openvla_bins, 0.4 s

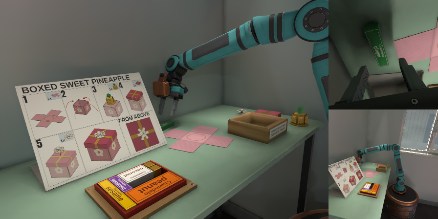R 10 15 1013, -22 97 -12, 80 11 -59, 56. Camera 335, -5 -97 -24

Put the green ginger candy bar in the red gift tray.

126 136 130 128 128 128 119
